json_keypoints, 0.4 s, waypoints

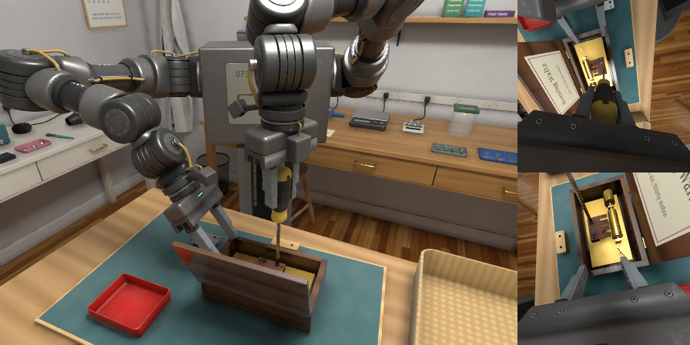R 525 -85 82, 21 54 -82, 93 -36 0, 59. L 555 21 210, 0 0 -100, -66 75 0, 33. Camera 1002 -7 488, -88 -2 -47, -1 100 -1
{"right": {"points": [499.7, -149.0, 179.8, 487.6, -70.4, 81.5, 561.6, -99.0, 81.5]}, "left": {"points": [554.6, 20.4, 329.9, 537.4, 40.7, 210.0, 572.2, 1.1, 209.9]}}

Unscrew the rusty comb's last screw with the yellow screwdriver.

{"right": {"points": [500.1, -148.5, 175.8, 487.5, -70.5, 77.1, 561.8, -99.1, 77.1]}, "left": {"points": [552.4, 20.1, 327.8, 542.2, 19.5, 207.8, 562.4, 22.1, 207.8]}}
